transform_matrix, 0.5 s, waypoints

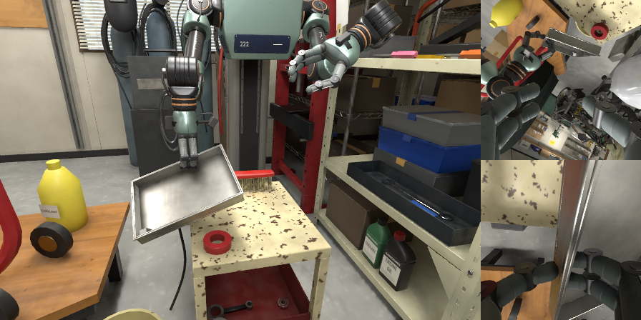R 586 -329 144, 7 -3 -100, 99 16 6, 0, tips 0 -11 130, 12 7 131, -12 6 132. L 637 -49 361, 10 -83 -55, 80 40 -45, 45, tips 0 32 145, 12 -30 147, -12 -30 147. Camera 1232 -324 412, -91 20 -37, 21 98 1
right matrix: -0.155 0.985 0.070 0.586 0.987 0.158 -0.035 -0.329 -0.045 0.064 -0.997 0.144; gripper: 0.000; thumb: 0.000 -0.011 0.130; index: 0.012 0.007 0.131; middle: -0.012 0.006 0.132
left matrix: -0.595 0.797 0.101 0.637 0.396 0.401 -0.826 -0.049 -0.699 -0.452 -0.554 0.361; gripper: 0.045; thumb: 0.000 0.032 0.145; index: 0.012 -0.030 0.147; middle: -0.012 -0.030 0.147

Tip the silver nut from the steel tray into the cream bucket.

right matrix: 0.209 0.978 0.009 0.602 0.978 -0.209 -0.018 -0.355 -0.016 0.013 -1.000 0.162; thumb: 0.000 0.003 0.120; index: 0.012 -0.006 0.123; middle: -0.012 -0.008 0.120
left matrix: -0.595 0.797 0.101 0.637 0.395 0.400 -0.827 -0.049 -0.700 -0.452 -0.553 0.361
